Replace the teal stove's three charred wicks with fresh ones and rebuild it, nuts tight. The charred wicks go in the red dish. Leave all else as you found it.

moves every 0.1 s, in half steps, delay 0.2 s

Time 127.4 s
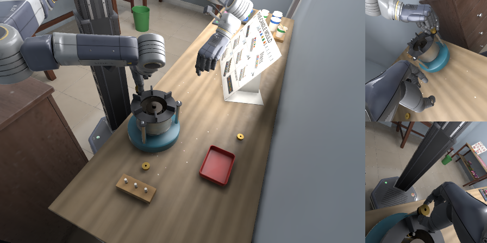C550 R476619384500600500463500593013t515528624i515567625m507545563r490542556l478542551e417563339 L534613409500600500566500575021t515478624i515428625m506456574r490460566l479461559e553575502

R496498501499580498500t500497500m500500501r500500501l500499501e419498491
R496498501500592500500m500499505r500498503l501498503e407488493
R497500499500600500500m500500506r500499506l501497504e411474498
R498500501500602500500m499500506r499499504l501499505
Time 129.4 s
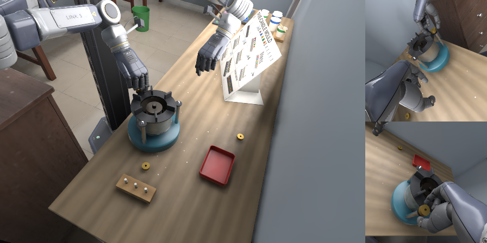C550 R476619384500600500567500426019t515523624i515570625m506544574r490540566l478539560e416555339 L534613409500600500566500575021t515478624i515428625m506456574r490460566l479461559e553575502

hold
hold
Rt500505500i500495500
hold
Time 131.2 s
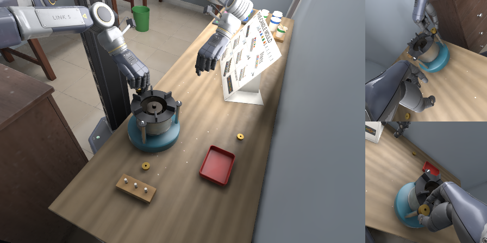C550 R476619384499600500590501456010t516529624i515564625m507544566r490540558l479540553e404553337 L534613409500600500566500575021t515478624i515428625m506456574r490460566l479461559e553575502

R497500503502434499500t500520494m500501498r499501499l500501499
R497498503502438499500
R496498501500442500500
R498500501500446500500r500502499e489504500
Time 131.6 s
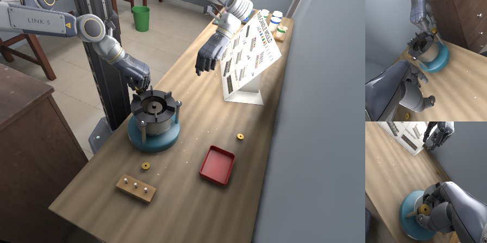C550 R476619384500600499600500508010t516530624i515565625m507545563r490541557l478541551e388544339 L534613409500600500566500575021t515478624i515428625m506456574r490460566l479461559e553575502

R498500501500446500500e490556491
R498498501502436499500
R498500501502424499500
R498500501500414500500
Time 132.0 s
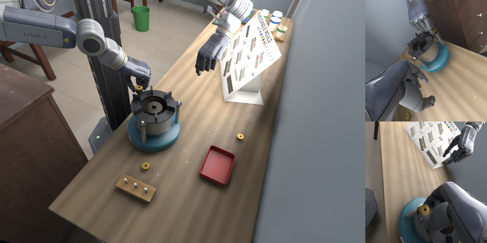C550 R476619384500600499588500548010t516529624i515565625m507545563r490543556l478542551e386545340 L534613409500600500566500575021t515478624i515428625m506456574r490460566l479461559e553575502

R498500501498406501500
R498500501498400501500e584536495
R496500501500398500500
R496500501500406500500e592504505
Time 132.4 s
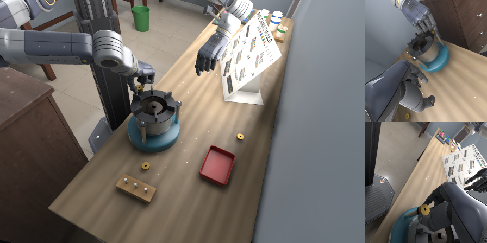C550 R476619384500600500540500592010t516530624i515565625m507545563r490543556l478542551e393562337 L534613409500600500566500575021t515478624i515428625m506456574r490460566l479461559e553575502

R496500501500420500500
R496500501498438501500e564486509
R496500501498454501500e549478509
R496500501500474500500
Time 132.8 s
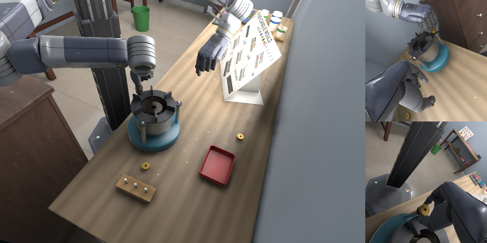C550 R476619384500600501476499597010t516529624i515564625m507545563r490543556l478542551e411565338 L534613409500600500566500575021t515478624i515428625m506456574r490460566l479461559e553575502

hold
hold
Rt500516495i503483495
R496498501500502500500t500506498i501493498
R496498501500516500500t500499500i500501500
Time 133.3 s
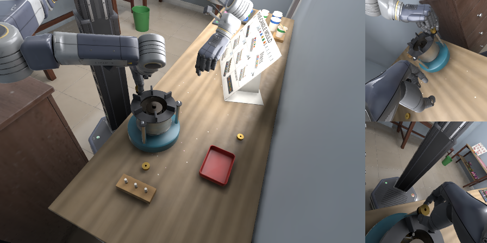C550 R476619384500600501460499592010t516529624i515564625m507545563r490543556l478542551e418562339 L534613409500600500566500575021t515478624i515428625m506456574r490460566l479461559e553575502

R498500501500532500500t500498500i500502500
R497500499499552498500t501498500i500503500e451502491
R496498500499568498500t501497500i500504500
R496498500500584500500i500504500e420492493
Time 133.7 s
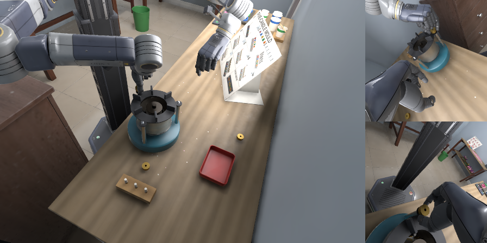C550 R476619384500600501472499596014t515527624i515566625m507545563r490543556l478542551e414563339 L534613409500600500566500575021t515478624i515428625m506456574r490460566l479461559e553575502

R498498501500596500500t500497500i500502500m500499502r500499502l500499501
R498498501500602500500t499498500m500499506r500498504l501498503e408468502
R496498501499602498500r500497505l501498505
R496500501499586498500m500500506r500499506l501499505e453434512
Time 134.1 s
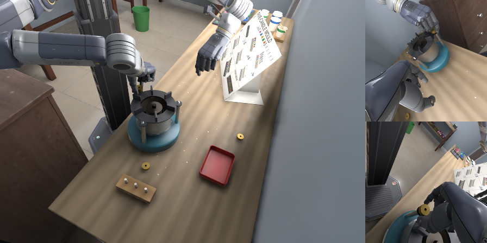C550 R476619384500600500532500595019t516524624i515570625m507545563r490543556l478541551e397561337 L534613409500600500566500575021t515478624i515428625m506456574r490460566l479461559e553575502

R499498503501568497500m500500506l500500502
R500498500500562500500m500500502r500500504l500500502
R498500501500558500500m500500502r500500502l500500502e504456509
R498500505502556499500m500500502r500500502e503488503
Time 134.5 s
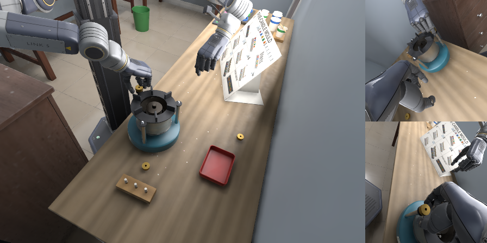C550 R475619384500600499583500556019t515523624i515571625m507544571r490541563l479539557e386547339 L533613409500600500566500575021t515478624i515428625m506456574r490460566l479461559e553575502

R499498503502558499500
R498498501500562500500l501500501 L496498501
R500498500500566500500
R500500500500576500500
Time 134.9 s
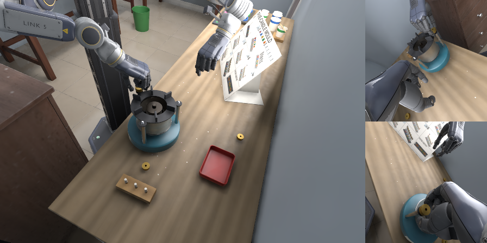C550 R475619384499600500599501515019t515523624i515571625m507543574r490541566l478539559e387541340 L534613409500600500566500575021t515478624i515428625m506456574r490460566l479461559e553575502

R500498500499588498500
R501498502499590498500e615534498
R501498502498584501500
R498500501499568503500
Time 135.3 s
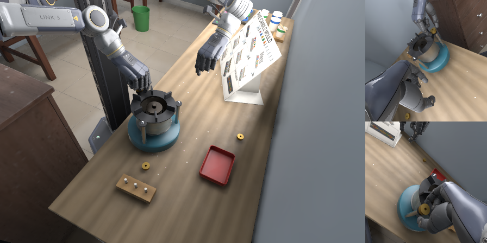C550 R475619384500600500592500460019t515523624i515571625m507544574r490541566l479539559e399550338 L533613409500600500566500575021t515478624i515428625m506456574r490460566l479461559e553575502

R496502501499550503500e570514515
R496500501498532501500
hold
hold
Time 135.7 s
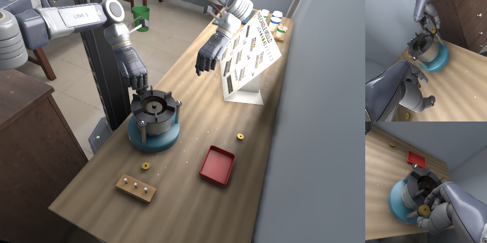C550 R476619384500600500560500420019t515523624i515571625m507544574r490541566l479539559e419555340 L534613409500600500566500575021t515478624i515428625m506456574r490460566l479461559e553575502

hold
Rt500505500i500495500
R498500501
Ri500495500
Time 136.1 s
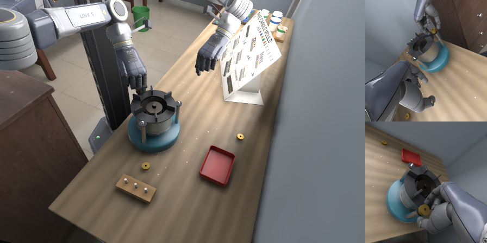C550 R476619384500600499555500416019t515523624i515570625m507544574r490541566l479539559e422555341 L534613409500600500566500575021t515478624i515428625m506456574r490460566l479461559e553575502

Rt500504500i500499500
Rt500501500i500498500
Rt500508498i501490497m500500499r500500499l500500499
Rt501516495i503482494m500500497r500500497l500500497
Rt502520493i504478492
R496500501500496500500i503480493m500500497r500500497l501500497
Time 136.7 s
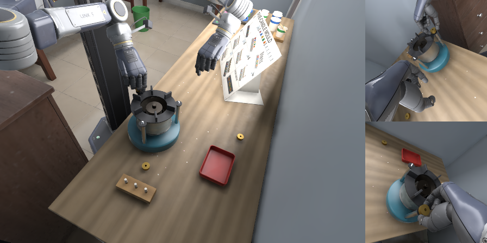C550 R476619384500600499555500417011t515528624i515566625m507544573r490541565l479539559e422555341 L534613409500600500566500575021t515478624i515428625m506456574r490460566l479461559e553575502

R496498501500482500500i503479493m500500497r500500497
R498498501500466500500m500500497r500500497l501501498
R498498501502446499500t501519494m500500497r500500497l500500498e424482487
R496498501502430499500
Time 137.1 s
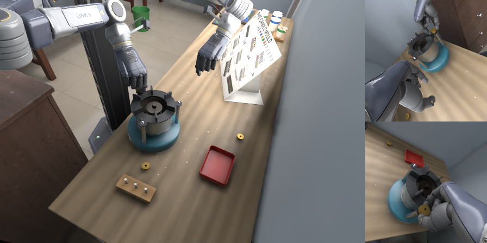C550 R476619384499600499563500422010t516529624i515565625m507544569r490540561l479539555e420555340 L534613409500600500566500575021t515478624i515428625m506456574r490460566l479461559e553575502

R496498500500422500500m500500497r500501497l500500498e390474494
R496500500500420500500
R496500501502424499500m500500497l500501498e415464508
R496500501502432499500m500501498r499501498
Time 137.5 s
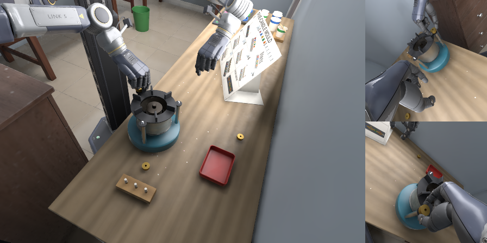C550 R476619384499600499593501464010t516529624i516565625m507544566r490541558l479540553e401550338 L534613409500600500566500575021t515478624i515428625m506456574r490460566l479461559e553575502

R496500500502440499500
R497500499500444500500e474488506
R497500499500444500500m500501499r500501499l500501500e478514500
R497500499502442499500
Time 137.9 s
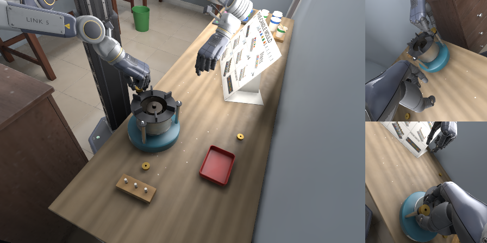C550 R476619384499600500599501513010t516529624i516565625m507545563r490542556l478541551e388542340 L534613409500600500566500575021t515478624i515428625m506456574r490460566l479461559e553575502

R497500499502436499500e492572490
R497500499500426500500
R497500499500416500500
R498500501501408502500e557560491
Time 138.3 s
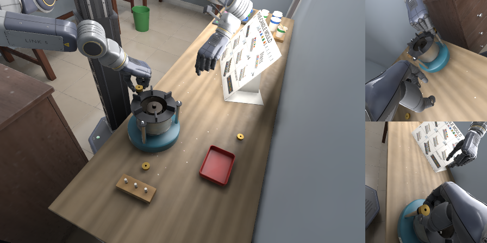C550 R476619384500600500583500556011t516529624i516565625m507546563r490543556l478542551e385550339 L534613409500600500566500575021t515478624i515428625m506456574r490460566l479461559e553575502

R498500501501402502500
R498500501500398500500e596522499
R498500501500404500500
R498500501499414503500e589500508
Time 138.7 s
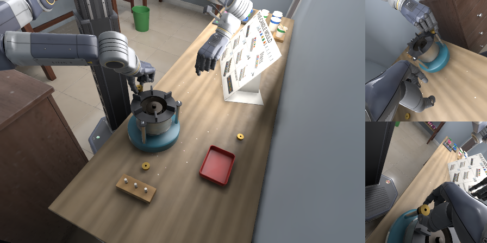C550 R475619384501600500527500596011t516529624i516565625m507546563r490543556l478542551e396564337 L534613409500600500566500575021t515478624i515428625m506456574r490460566l479461559e553575502

R498500501499430503500
R498500501499448503500
R498500501501468502500
hold
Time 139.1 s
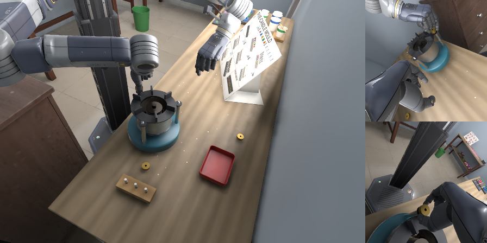C550 R476619384501600500470500595011t516529624i516565625m507546563r490543556l478542551e413564338 L534613409500600500566500575021t515478624i515428625m506456574r490460566l479461559e553575502

R498500501498496501500
hold
Rt500518494i502480493
Rt500509498i501490498
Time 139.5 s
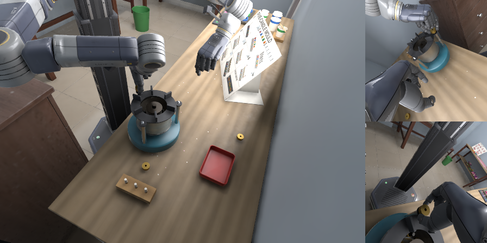C550 R476619384500600500460500592011t516529624i516565625m507546563r490543556l478542551e417565339 L534613409500600500566500575021t515478624i515428625m506456574r490460566l479461559e553575502

Rt500499500i501500500
R498500501500510500500t500498500i501501500e490496497
R498500501500526500500t500497500i500502500e476496494
R496500501500544500500t500497500i500503500
R496500501500562500500e438504490
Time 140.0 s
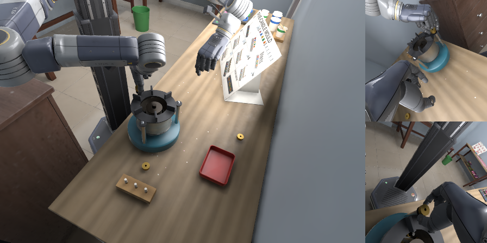C550 R476619384500600500463500593014t517527624i516567626m507546563r490543556l478542551e417564339 L534613409500600500566500575021t515478624i515428625m506456574r490460566l479461559e553575502

R496498500500578500500t500498500m500499503r500499502l500499502
R496498500500592500500t499498500m500499506r500499504l501497503e410492495
R496498501499600498500i499501500r500497505l501498505
R496498501499604498500m499500506r500499506e416464505
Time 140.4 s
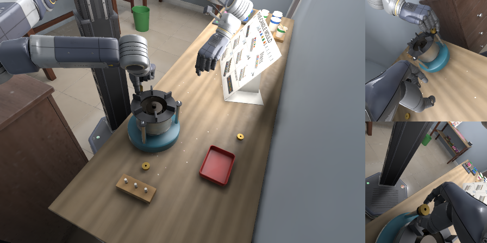C550 R476619384500600500507500600018t516524624i516570626m507545563r490542556l478541551e404565337 L534613409500600500566500575021t515478624i515428625m506456574r490460566l479461559e553575502

R498498501501594497500m499500505l500500502
R499498503501578497500m500500502r500501503l500500502e465436509
R499500503500570500500m500500502r500500502e494410511
R498500501500564500500r500500502l500500502
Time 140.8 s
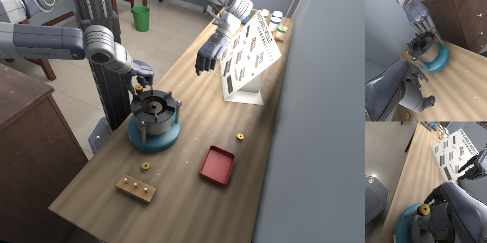C550 R475619384500600499573500569019t516523624i515571626m506544571r490540563l479539556e387557338 L533613409500600500566500575021t515478624i515428625m506456574r490460566l479461559e553575502

R499498503502558499500m500500502e507460508
R498498505502556499500l501500502
R499500503500562500500m500500501l501500501e518524491
R500500500500568500500
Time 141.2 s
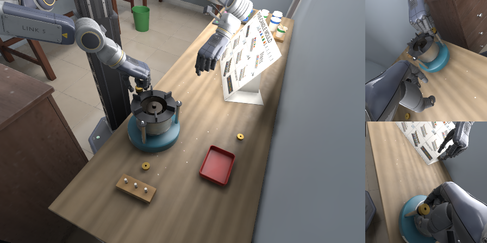C550 R475619384499600499596501527019t516523624i515571626m506544573r490540566l478539559e386542340 L534613409500600500566500575021t515478624i515428625m506456574r490460566l479461559e553575502

R500498500499578498500
R500498500499590498500e595540491
R500498500500592500500
R500498500500584500500e615524509
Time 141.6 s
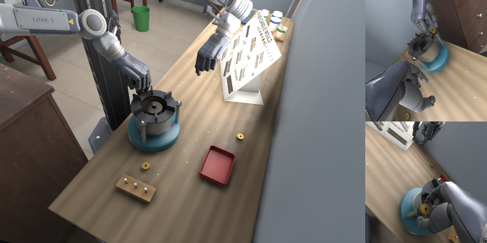C550 R475619384499600500597501477019t516523624i515571626m506544574r490541566l479539560e393550338 L533613409500600500566500575021t515478624i515428625m506456574r490460566l479461559e553575502

R500500500498568501500
R498500501498550501500
R496500501498530501500
R496500501499512503500
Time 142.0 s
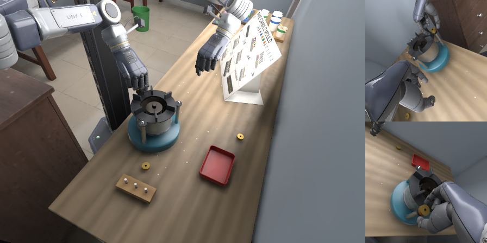C550 R476619384500600500566500425019t516523624i515571626m506544574r490541566l479539560e416556339 L534613409500600500566500575021t515478624i515428625m506456574r490460566l479461559e553575502

hold
R497500499500500500500
hold
Ri500498500
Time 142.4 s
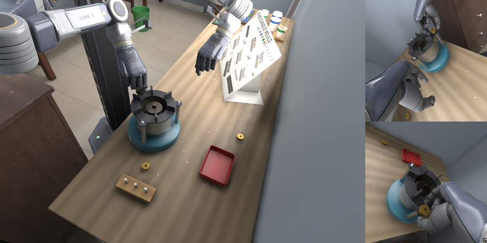C550 R476619384500600500555500417019t516523624i515571626m506544574r490541566l479539560e422557340 L534613409500600500566500575021t515478624i515428625m506456574r490460566l479461559e553575502

Rt499504501i500494500
R496498501
Rt500505500i500494500
Rt500502499i500497499
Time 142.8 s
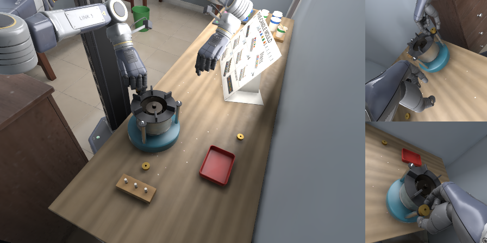C550 R476619384500600500555500417017t515524624i515569626m506544574r490541566l479539560e421557340 L534613409500600500566500575021t515478624i515428625m506456574r490460566l479461559e553575502

Rt501507498i501491498m500500499r500500499l500500499
Rt501515496i502484495m500500497r500500497l500500497
Rt502521493i504479492
Rm500500497r500500497l501501497
R496498501500490500500t502521493i503479492m500500497r500500497
R499498503500474500500t502520494m500500497l501501498e469486493
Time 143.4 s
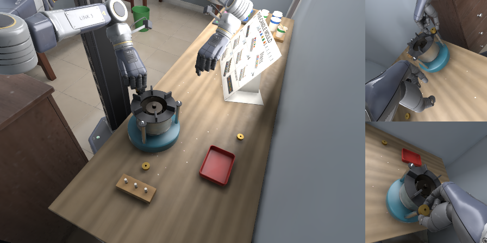C550 R476619384500600500555500417010t515529624i516564625m506544571r490540563l479539557e421557340 L534613409500600500566500575021t515478624i515428625m506456574r490460566l479461559e553575502

R499498503500456500500m500500497r500500497l500500498
R496498501502438499500e408478485
R496498501502424499500m500500497r500501497l500500498
R496498501499420498500e389472496
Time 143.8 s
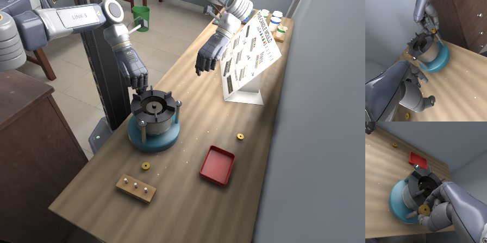C550 R476619384499600499570500428010t515529624i515564625m507544568r490540560l479540554e415555339 L534613409500600500566500575021t515478624i515428625m506456574r490460566l479461559e553575502

R496500501499422498500m500500497r500501498l500501498
R496500501500428500500
R496500501503436501500
R496500501503440501500m500501499r499501499l500501499
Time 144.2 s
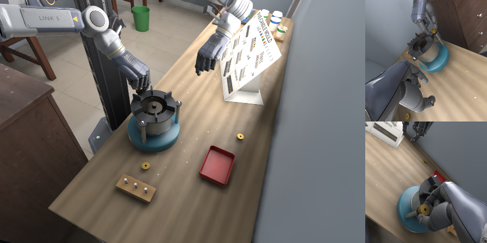C550 R476619384500600499598500478010t516529624i515564625m507544564r490541557l479540552e393549338 L534613409500600500566500575021t515478624i515428625m506456574r490460566l479461559e553575502

R496500501502442499500
R498500501502446499500
R498500501500444500500e487558490
R496500501500434500500
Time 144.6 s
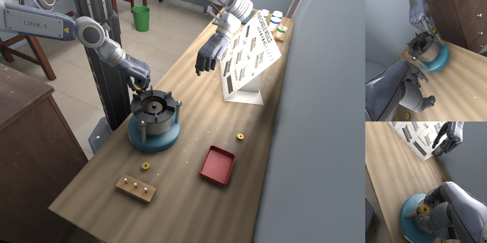C550 R476619384500600499597501525010t516529624i515564625m507545563r490542556l478542551e387541340 L534613409500600500566500575021t515478624i515428625m506456574r490460566l479461559e553575502

R496498501500424500500
R496500501500414500500
R496500501500406500500
R496500501500400500500e587534496
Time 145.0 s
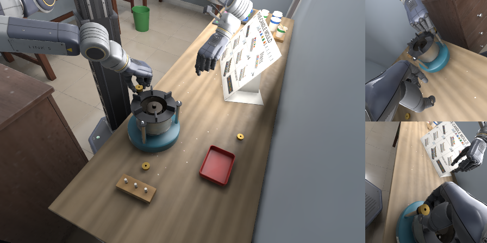C550 R476619384500600500574500567010t516530624i515565625m507545563r490542556l478542551e387556338 L534613409500600500566500575021t515478624i515428625m506456574r490460566l479461559e553575502

R496500501500398500500
R496500501500408500500t500520493i504478492r500501500e590504505
R496500500500420500500
R496500500498438501500e559486509
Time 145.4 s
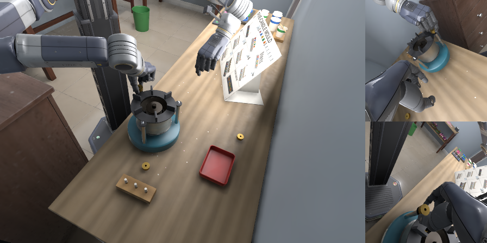C550 R476619384500600500510500599010t516529624i515564625m507545563r490542556l478542551e403565337 L534613409500600500566500575021t515478624i515428625m506456574r490460566l479461559e553575502

R496500501498458501500e542480507
R496500500500478500500
R496498500500492500500
hold
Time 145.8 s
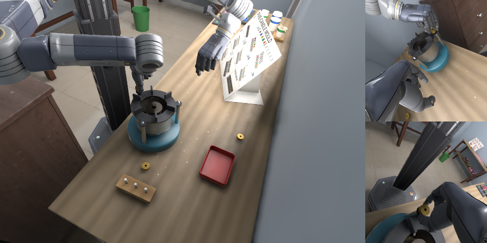C550 R476619384500600500463500593010t515529624i516564625m507545563r490543556l478542551e417563339 L534613409500600500567500575021t515478624i515428625m506456574r490460566l479461559e553575502

hold
hold
Re498516501
Re496534501
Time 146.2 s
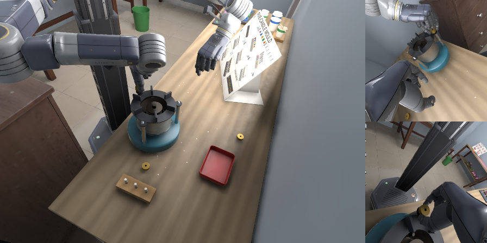C550 R476619384500600500460500592010t514529624i516564625m507545563r490543556l478542551e418562339 L534613409500600500566500575021t515478624i515428625m506456574r490460566l479461559e553575502

Rt502517495i502482494e499536503
Rt501507498i501492498
Rt500499500i501500500
R498498501499512498500t500498500i501502500
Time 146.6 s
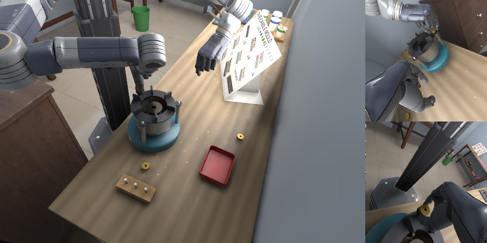C550 R476619384500600500460500592011t514529624i515564625m507545563r490543556l478542551e417568340 L534613409500600500566500575021t515478624i515428625m506456574r490460566l479461559e553575502

R498498501499528498500t500497500i500503500
R496500500500548500500t500497500i500503500
R496500500500566500500t500497500i500503500
R496498501500582500500m500499504r500498503l500499503e420506493
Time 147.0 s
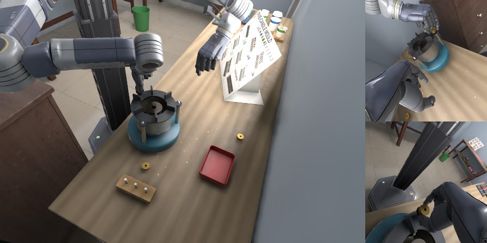C550 R476618384500600500470500595015t514526624i516567625m507545563r490543556l478542551e414569339 L534613409500600500566500575021t515478624i515428625m506456574r490460566l479461559e553575502

R498498501499594498500t501498500m500498507r500497504
R498498501499602498500i499501500m500498508r500498507l501498506e404490501
R496498501502602499500m500500506l501499503
R496498501502594499500m500501504r500500504e431464505
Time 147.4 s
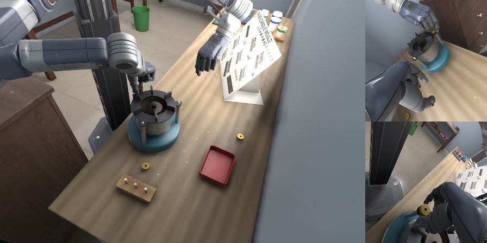C550 R476619384500600499529501596018t514524624i516570625m507544567r490541559l478541553e398570338 L534613409500600500566500575021t515478624i515428625m506456574r490460566l479461559e553575502

R499500503502584499500m500500502l500500502
R499498503500578500500m499500502r500500502
R499498503500574500500e494480500 Le501500497
R499500503500572500500l500500501
